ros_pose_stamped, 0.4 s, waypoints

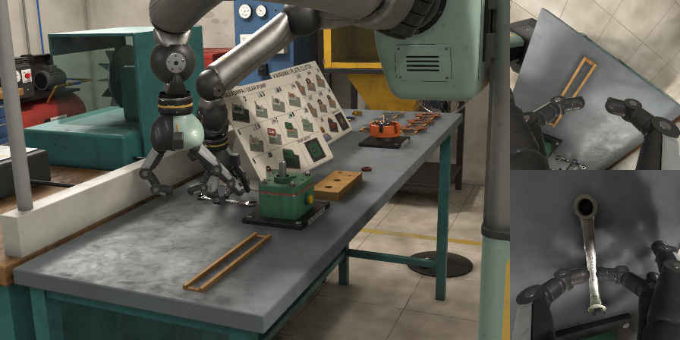R 601 -119 7, -1 -17 -98, -3 -98 17, 7, tips 0 -16 130, 23 78 145, 0 9 131, -23 79 145. L 414 378 179, 1 0 -100, 87 49 1, 24, tips 0 22 129, 23 -102 129, 0 -20 130, -23 -101 131. Base. Camera -204 1329 511, 43 -87 -25, -90 -44 -4
right_pose: {position: {x: 0.6014, y: -0.1187, z: 0.0071}, orientation: {x: 0.996, y: -0.018, z: -0.002, w: 0.087}}
right_gripper: {position: 0.0068}
right_thumb: {thumb_x: 0.0000, thumb_y: -0.0157, thumb_z: 0.1302}
right_index: {index_x: 0.0230, index_y: 0.0781, index_z: 0.1449}
right_middle: {middle_x: 0.0000, middle_y: 0.0088, middle_z: 0.1306}
right_ring: {ring_x: -0.0230, ring_y: 0.0789, ring_z: 0.1447}
left_pose: {position: {x: 0.4142, y: 0.3779, z: 0.1788}, orientation: {x: 0.506, y: 0.863, z: 0.004, w: 0.003}}
left_gripper: {position: 0.0239}
left_thumb: {thumb_x: 0.0000, thumb_y: 0.0217, thumb_z: 0.1289}
left_index: {index_x: 0.0230, index_y: -0.1024, index_z: 0.1293}
left_middle: {middle_x: 0.0000, middle_y: -0.0199, middle_z: 0.1301}
left_ring: {ring_x: -0.0230, ring_y: -0.1007, ring_z: 0.1310}
base: {forward: 0.0000, left: 0.0000, turn_left: 0.000}

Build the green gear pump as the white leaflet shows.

right_pose: {position: {x: 0.6015, y: -0.1181, z: 0.0023}, orientation: {x: 0.996, y: -0.018, z: -0.002, w: 0.087}}
right_gripper: {position: 0.0000}
right_thumb: {thumb_x: 0.0000, thumb_y: -0.0113, thumb_z: 0.1278}
right_index: {index_x: 0.0230, index_y: 0.0801, index_z: 0.1438}
right_middle: {middle_x: 0.0000, middle_y: 0.0009, middle_z: 0.1256}
right_ring: {ring_x: -0.0230, ring_y: 0.0798, ring_z: 0.1443}
left_pose: {position: {x: 0.4140, y: 0.3779, z: 0.1789}, orientation: {x: 0.506, y: 0.863, z: 0.004, w: 0.003}}
left_gripper: {position: 0.0241}
left_thumb: {thumb_x: 0.0000, thumb_y: 0.0216, thumb_z: 0.1289}
left_index: {index_x: 0.0230, index_y: -0.1017, index_z: 0.1300}
left_middle: {middle_x: 0.0000, middle_y: -0.0200, middle_z: 0.1301}
left_ring: {ring_x: -0.0230, ring_y: -0.1036, ring_z: 0.1280}
base: {forward: 0.0000, left: -0.0001, turn_left: 0.000}
